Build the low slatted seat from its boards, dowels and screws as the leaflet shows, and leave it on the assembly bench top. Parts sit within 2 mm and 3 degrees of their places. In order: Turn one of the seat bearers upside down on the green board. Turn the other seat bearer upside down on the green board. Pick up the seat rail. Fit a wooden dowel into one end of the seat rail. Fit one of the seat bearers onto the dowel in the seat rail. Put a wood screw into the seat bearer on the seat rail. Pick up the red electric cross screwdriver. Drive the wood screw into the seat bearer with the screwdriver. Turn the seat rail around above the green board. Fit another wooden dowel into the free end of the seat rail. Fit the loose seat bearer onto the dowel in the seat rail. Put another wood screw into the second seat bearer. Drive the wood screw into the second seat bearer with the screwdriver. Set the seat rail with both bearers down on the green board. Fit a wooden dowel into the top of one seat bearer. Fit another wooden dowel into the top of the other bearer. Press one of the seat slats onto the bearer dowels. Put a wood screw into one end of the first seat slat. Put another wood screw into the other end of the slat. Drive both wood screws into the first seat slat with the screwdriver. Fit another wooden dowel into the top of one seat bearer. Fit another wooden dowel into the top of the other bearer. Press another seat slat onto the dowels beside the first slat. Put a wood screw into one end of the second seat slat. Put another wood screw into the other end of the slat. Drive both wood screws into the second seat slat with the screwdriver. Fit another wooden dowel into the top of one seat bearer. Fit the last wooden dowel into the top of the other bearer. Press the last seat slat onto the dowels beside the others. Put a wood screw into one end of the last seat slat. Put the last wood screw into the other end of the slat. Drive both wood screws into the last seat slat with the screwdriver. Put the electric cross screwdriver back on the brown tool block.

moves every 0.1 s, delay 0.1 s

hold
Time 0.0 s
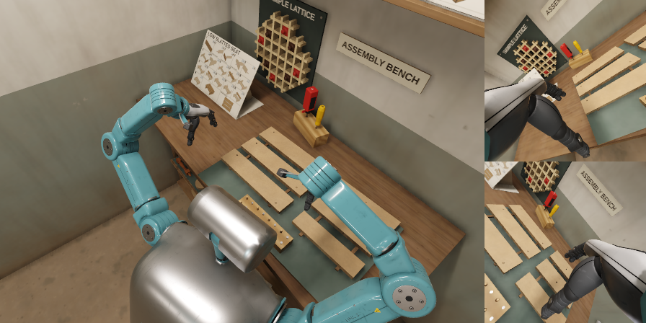C550 R552666360500600500560500580096t515488623i524605624m506606625e582650292 L464665419500600500440500420096t515512623i523394624m506394625e397667406

hold
Li501500500
Li502500500m501500500
Li502500500m502500500
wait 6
Ri501500500
Ri502500500m501500500
Rm502500500
Rm502500500
hold
Ri501500500
hold
hold
R500498500 L500498500
R499493499e501498504 L499493499e504498504
R498487498e501495506 L499487498e506494505
R498481498e499490505 L499482498e506488503
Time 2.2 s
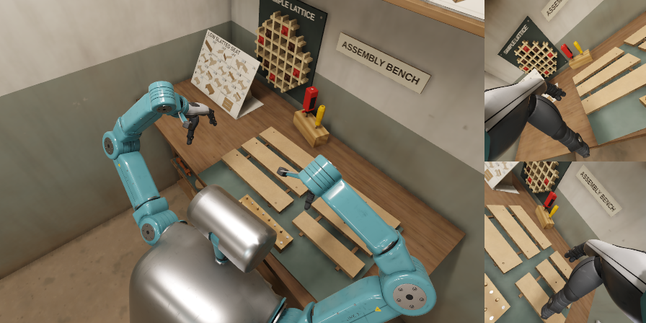C550 R552664360500600500560500580096t515488623i524605624m506606625e582649293 L463663419500600500440500420096t515512623i523394624m506394625e398667407

R499477498500500499500e497486504 L499477498501500500500e507484502
R500473499e495483503 L499472499e507480500
R500475500501500500500e495482501 L499475499e504479498
R500479500e496483499 L500479500e501480497
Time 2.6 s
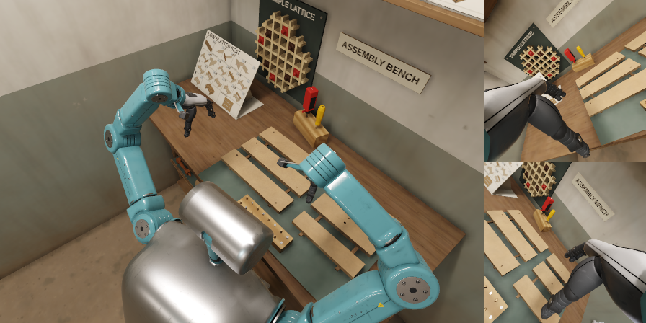C550 R551653359501600500560499580096t515488623i524605624m506606625e581644295 L463652418501600501440501420096t515512623i523394624m506394625e401660408

R500480500e496482499 L500480500e500481497
R500479500e495481499 L500479500e500480496
R500480500e495481498 L500480500e500481496
R500481500e496482498 L500481500e500482497
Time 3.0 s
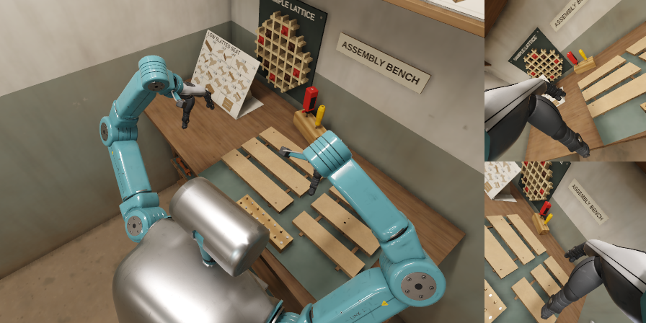C550 R551644359500600501560499580096t515488623i524605624m506606625e579636294 L463644418500600501440501420096t515512623i523394624m506394625e401651406

R500479501e495481499 L500478501e501480497
R500478500e495480498 L500478501e500480496
R500479500e495481498 L501479500e501480497
R501480500e496481498 L501480500e501481497
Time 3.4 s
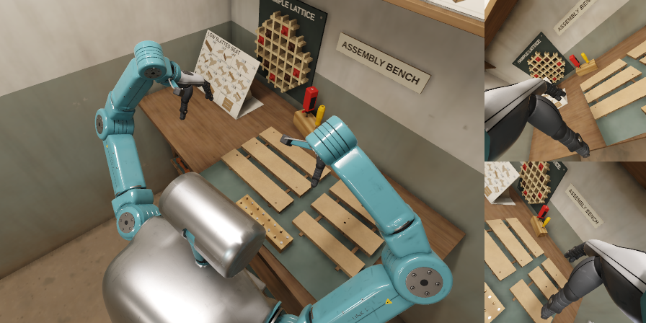C550 R551636359500600501560499580096t515488623i524605624m506606625e577628293 L463635418500600501440501420096t515512623i523394624m506394625e402643405

R501480501e496481498 L501480501e500481497
R500480501500500500500e495480498 L500480501e500480497
R500479501e495480499 L500479500e501480497
R501479501e496481499 L501479501e501480497
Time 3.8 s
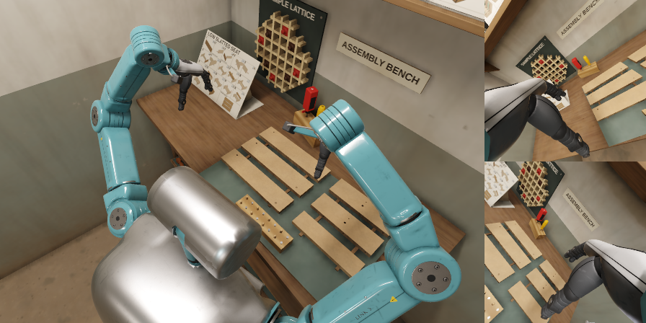C550 R551627359500600501560499580096t515488623i524605624m506606625e576620292 L463626418500600501440501420096t515512623i523394624m506394625e402634403

R501480501500500500500e496481499 L501480501e501480497
R501483501e497482498 L501483501499500500500e499482497
R501488501e499486498 L501488501e498485498
R501494501e500492500 L501494502
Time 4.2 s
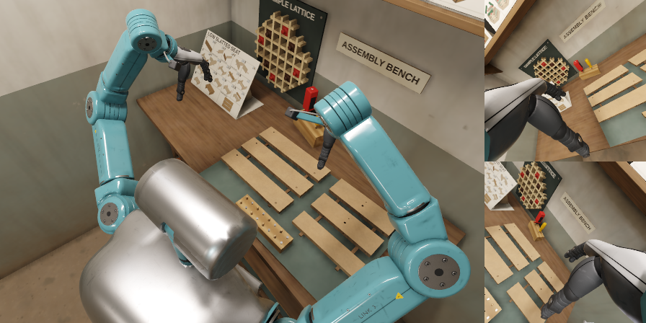C550 R551619359500600500560500580096t515488623i524605624m506606625e574612292 L463618419500600500440500420096t515512623i523394624m506394625e402626402

R501499501e501499501
hold
R500500500499500500500 L500500500
hold
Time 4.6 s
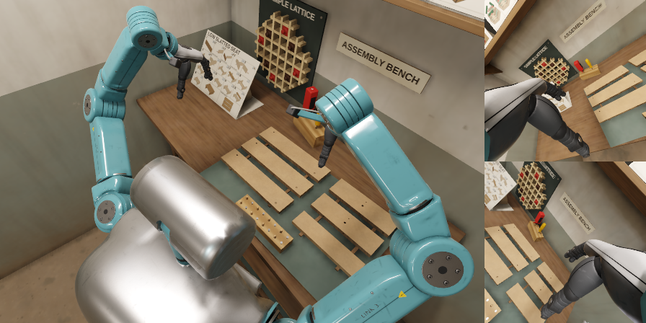C550 R552619360500600500560500580096t515488623i524605624m506606625e574611292 L464618419500600500440500420096t515512623i523394624m506394625e402624402

hold
R500499500
R500500501500500501500
R498501501501501503500
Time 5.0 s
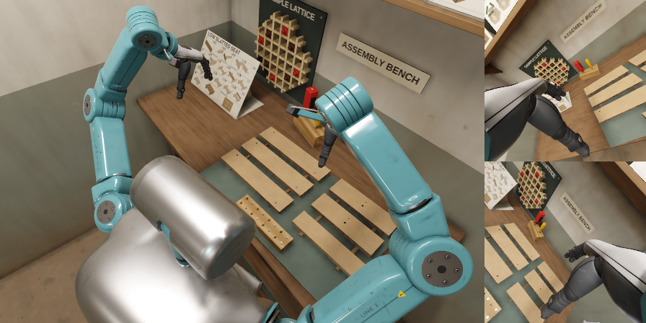C550 R552619360500600500560500580096t515488623i524605624m506606625e574611292 L464618419500600500440500420096t515512623i523394624m506394625e402624402

R495504502501501506500
R493506502501501509500
R491507503501502513500e504505499
R488508503500503517500e505506498
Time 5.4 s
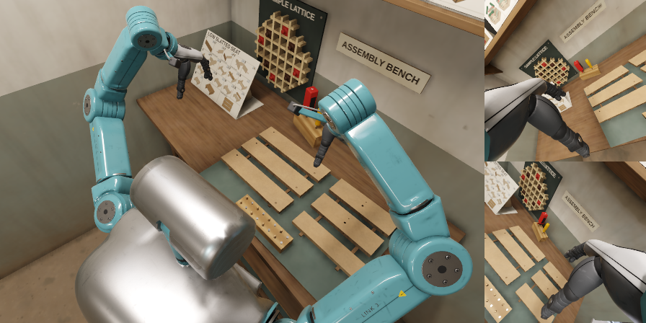C550 R549621361490599501561505579096t515488623i524605624m506606625e575612292 L464618419500600500440500420096t515512623i523394624m506394625e402624402

R486509503500504520500e506507498
R483509504500505523500e507510499
R481508503499506526500e508512499
R479506502497508530500e509514499
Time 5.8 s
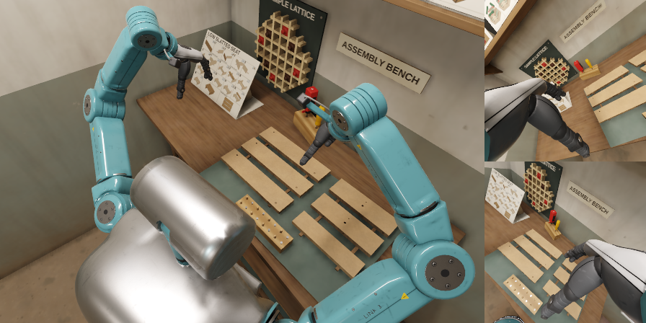C550 R541624362461592502561524575096t515488623i524605624m506606625e577615292 L463618419500600500440500420096t515512623i523394624m506394625e402624402

R477502501495509534500e509514499
R476499501493511537500e510516497
R478495500490513540500e510517498
R480490500486514542500e510519497
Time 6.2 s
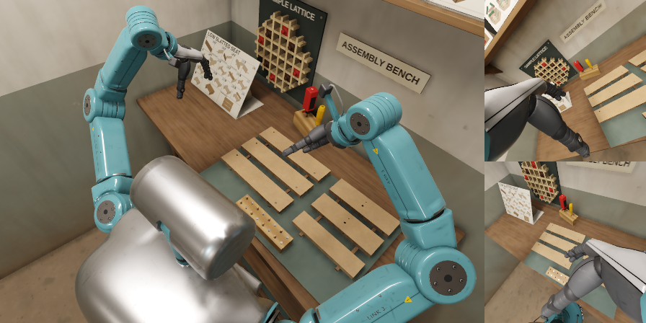C550 R530624363422562505551559563096t515488623i524605624m506606625e581621291 L464618419500600500440500420096t515512623i523394624m506394625e402624402

R484483500483515545500e510520497
R488478501479515548500e510522497
R495474502475515550500e510522496
R502470506471515551500e510524495
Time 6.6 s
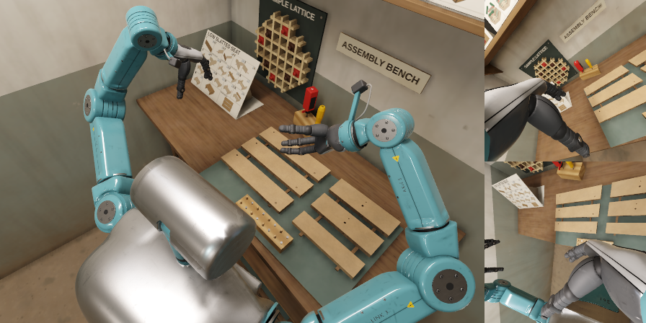C550 R523614363401504516509593534096t515488623i524605624m506606625e585629290 L463618419500600500440500420096t515512623i523394624m506394625e402624402

R510467511467515553500e508523496
R517469519464514555500e507524496
R525471528464513556500
R530477535465513555500
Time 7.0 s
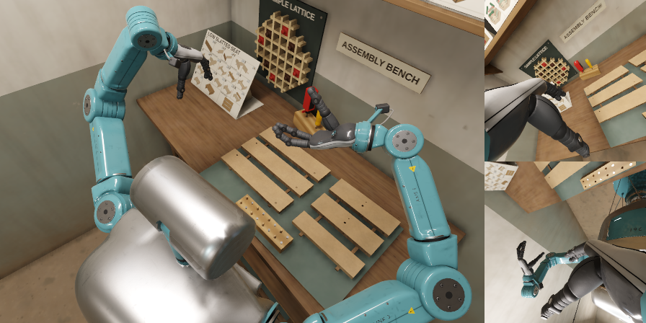C550 R529598371428450548440580494096t515488623i524605624m506606625e589639288 L464618419500600500440500420096t515512623i523394624m506394625e402624402

R531485540468513552500
R530493543471512547500e499520508
R528500544475512543500e496519514
R529505542479513541500e496517512
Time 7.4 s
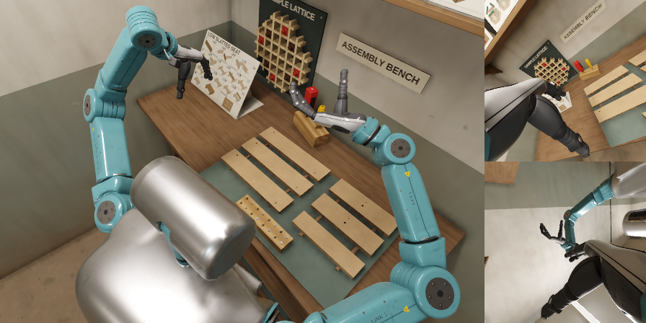C550 R544593389481446582402514486096t515488623i524605624m506606625e589647290 L464618419500600500440500420096t515512623i523394624m506394625e402624402

R528510538481513540500e495515513
R529515535483513540500
R530519531485513540500
R530524526487513541500e493515513
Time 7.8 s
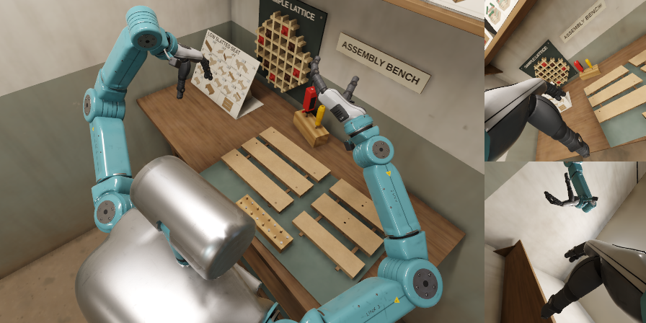C550 R558598405522472594411456508096t515488623i524605624m506606625e587653296 L464618419500600500440500420096t515512623i523394624m506394625e402624402

R530528521488514541500
R529532516491514541500e492515513
R527537512492514540500e492516512
R525539507494515540500e491516512
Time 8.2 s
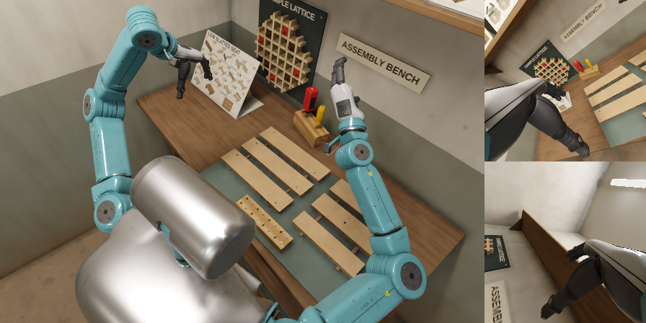C550 R572613413545509589454417532096t515488623i524605624m506606625e584659301 L463618419500600500440500420096t515512623i523394624m506394625e402624402

R523540502495516539500e490515512
R521543497496518537500e490514511
R518546494496519536500e490512511
R516550493496520534500e490511511
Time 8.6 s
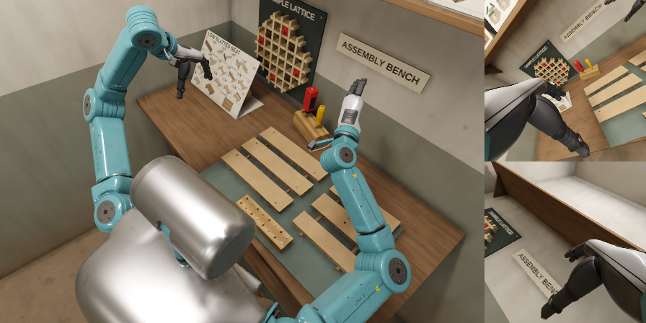C550 R582632413550543575514410542096t515488623i524605624m506606625e580666305 L464618419500600500440500420096t515512623i523394624m506394625e402624402

R514556492492521533500e490508511
R512564493484520531500e490501513
R510565495477515526500e491492513
R508554498474508518500e494485511
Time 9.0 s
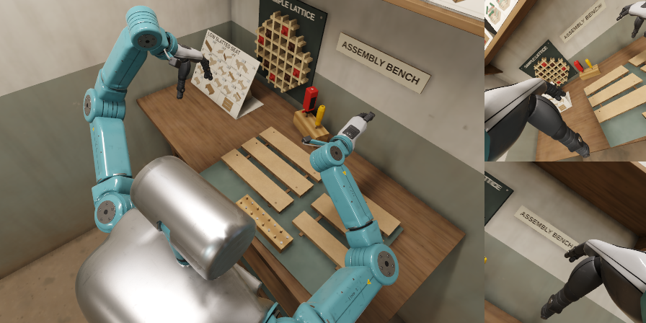C550 R588658409540575552563436544096t515488623i524605624m506606625e577669310 L463618419500600500440500420096t515512623i523394624m506394625e402624402

R506539499475501513500e496481509
R506528499478497511500e498480507
R506519499482495510500e498480506
R506513498485495509500e498482504
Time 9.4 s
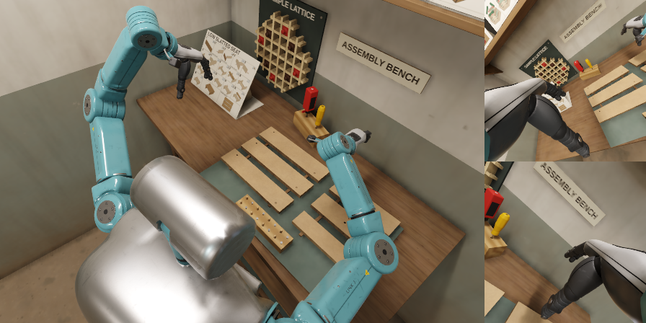C550 R590675407525594522573467559096t515488623i524605624m506606625e575662313 L464618419500600500440500420096t515512623i523394624m506394625e402624402

R505509498488495508500e498483503
R505506497490495508500e499484502
R504503497493496508500e499487503
R504501497494497507500e499488501
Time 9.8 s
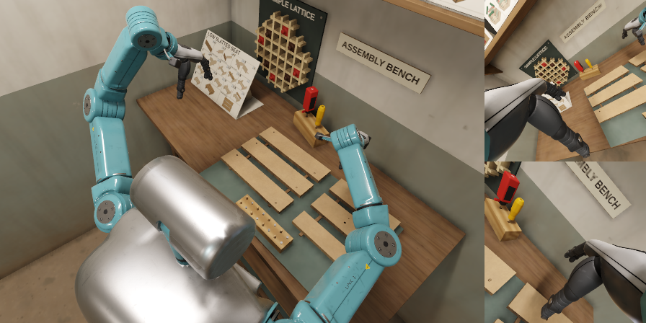C550 R592679406512599507572487569096t515488623i524605624m506606625e574655315 L464618419500600500440500420096t515512623i523394624m506394625e402624402

R503500498496497506500e499489501
R503498498497497505500
R502498499498498504500
R501499499498499503500e499493501
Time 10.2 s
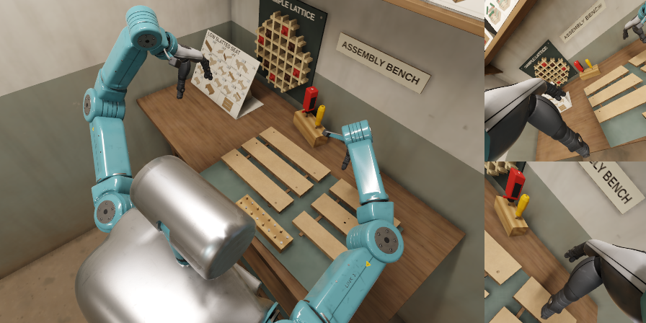C550 R593679405503600501569497572096t515488623i524605624m506606625e573651315 L464618419500600500440500420096t515512623i523394624m506394625e402624402

R501499499499499503500
hold
hold
hold
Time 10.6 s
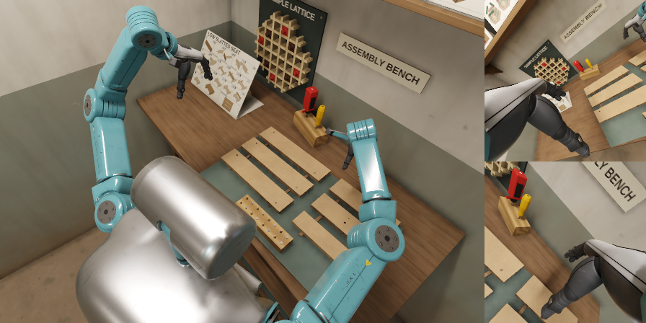C550 R593678404500600500569500573096t515488623i524605624m506606625e573649315 L464618419500600500440500420096t515512623i523394624m506394625e402624402

hold
R500514500t500504501i500495501m500495500 Lt500496501i500505501m500505500
R500529500
R500543500t500504501m500496500 Lt500496501
R501548501 L501502501
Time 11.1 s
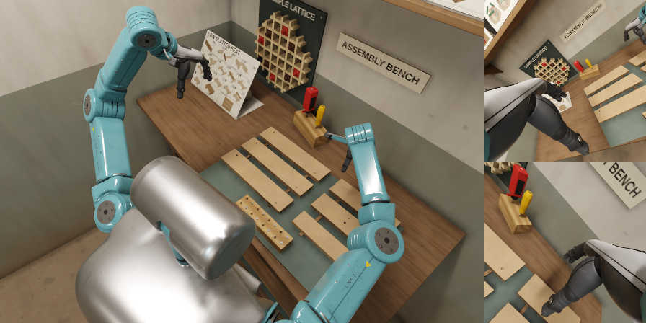C550 R593684404500600500569500573096t515491624i524601625m506602625e574652315 L463618419500600500440500420096t515509624i523399625m506398625e402624402

R500549500 L506514501501503498500e490507500
R499546500 L512528502502506495500e482517501
R499541500 L517541503502509494500e482525503
R500535500 L522549504501510495500e485529504
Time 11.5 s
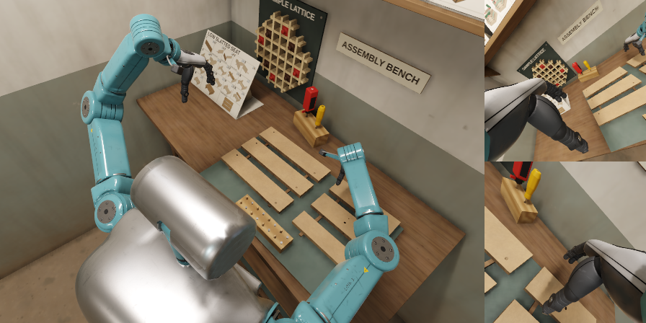C550 R593704404500600500569500573093t515493624i524600625m506601625e575663313 L466623420503600502437503423093t515507624i523400625m506399625e398627402

R501521500 L526554503501509498500e490527504
R500508500 L527556502500509500500e498526506
L528557502499508502500
L527556503499507503500
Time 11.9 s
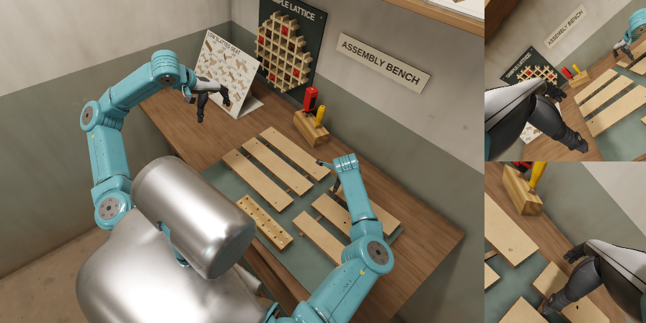C550 R593714404500600500569500573093t515493624i524600625m506601625e574668313 L477645421507600502427506432093t515507624i523400625m506399625e395639404

L526553502499507504500
L524547502499506503500
L520540502500505502500
R500499500 L516533502500504502500
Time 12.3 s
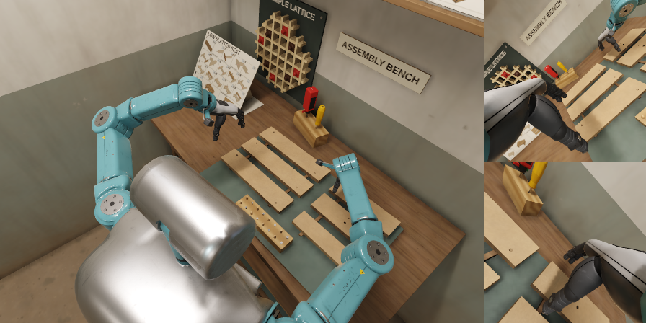C550 R593714404500600500569500573093t515493624i524600625m506601625e574667313 L487667422501600500420501439093t515507624i523400625m506399625e399647407

L510519501500503501500
L504507501
L500501500
L499500500
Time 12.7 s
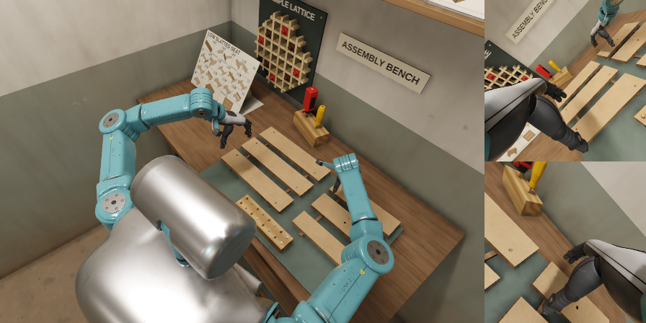C550 R593713404500600500569500573093t515493624i524600625m506601625e574667313 L492676422500600500418500443093t515507624i523400625m506399625e402650408

hold
B498496495
B492486483
B486475469
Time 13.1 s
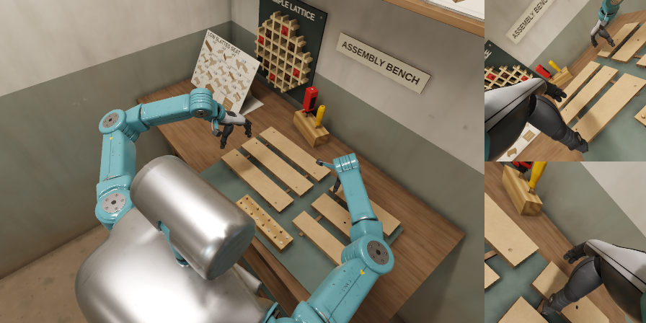C550 R593713404500600500569500572093t515493624i524600625m506601625e574667312 L492676422500600500418500443093t515507624i523400625m506399625e403650408

R503499496500500500500 B484470464
B487476471
B494489487
hold
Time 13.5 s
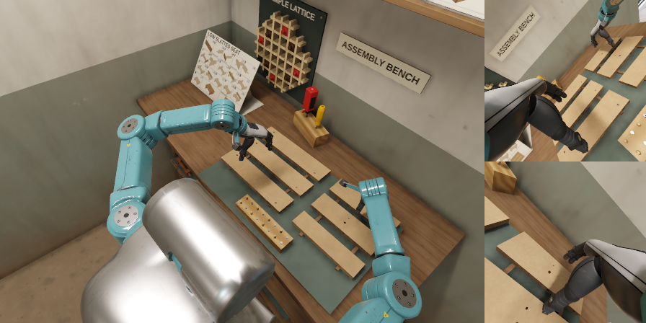C550 R610713378500600500575500566093t515493624i524600625m506601625e581667290 L511676406499600500413500451093t515507624i523400625m506399625e419650401

hold
hold
hold
R500500500
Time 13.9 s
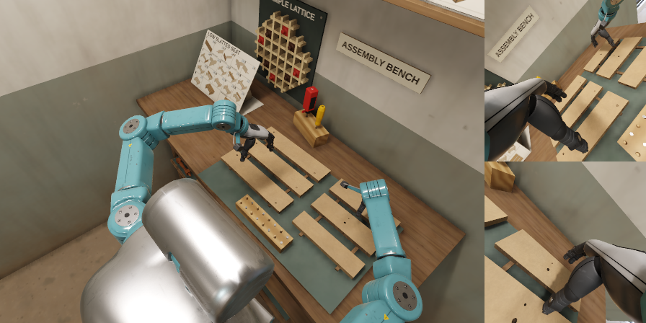C550 R609713379500600500575500566093t515493624i524600625m506601625e581667289 L510676407500600500413500451093t515507624i523400625m506399625e420650401

hold
hold
hold
R508512506
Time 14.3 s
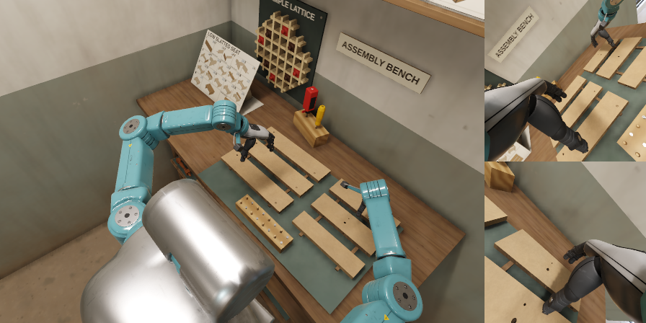C550 R609713379500600500575500566093t515493624i524600625m506601625e581667289 L510676406500600500413500451093t515507624i523400625m506399625e420650401

R515524513
R517532514
R514531512
R508528506
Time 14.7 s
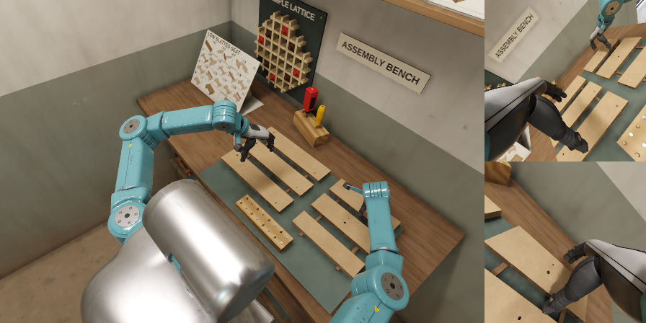C550 R614721382500600499575501566093t515493624i524600625m506601625e575669296 L510676406500600500413500451093t515507624i523400625m506399625e420650401

R503523502
R501514500
hold
R500501500
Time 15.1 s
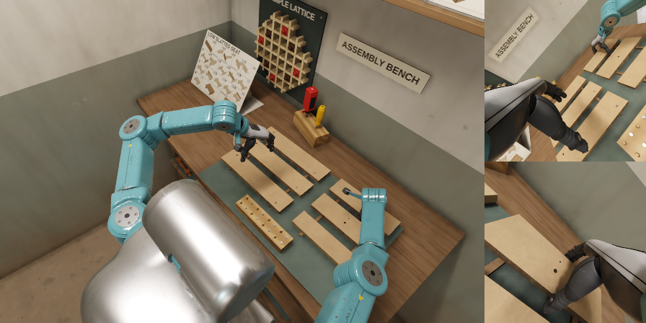C550 R616730384500600500575500566093t515493624i524600625m506601625e568671302 L510676406500600500413500451093t515507624i523400625m506399625e420650401

hold
hold
Rt500505500i500495500m500495500
hold
Rt500504500i500495500m500495500
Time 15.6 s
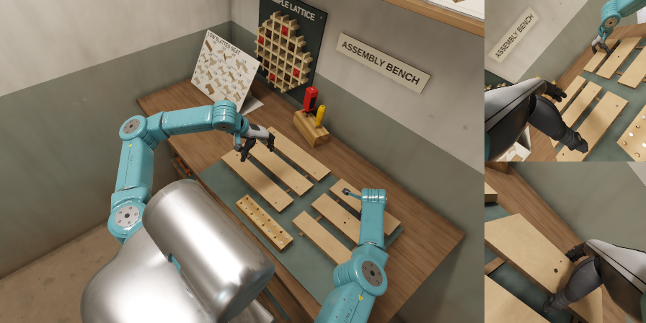C550 R616731384500600500575500566087t515496625i524597625m506598625e568671302 L510676406500600500413500451093t515507624i523400625m506399625e420650401

Rt500504500i500495500m500495500
Rt500505500i500495500m500495500
Rt500502500i500495500m500495500
Rt500499500i500501500m500495500
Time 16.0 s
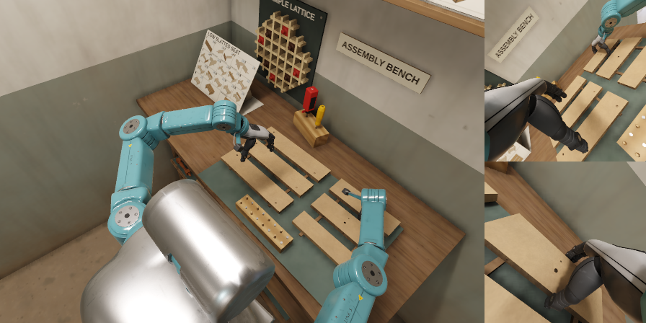C550 R616731384500600500575500566078t515500624i524592625m506593625e568671302 L510676406500600500413500451093t515507624i523400625m506399625e420650401

Rt500507501i500497500m500498500
Rt500521500i499491500m500493499
Rt501534498i499484500m500486498
Rt502536497i499483500m500484498
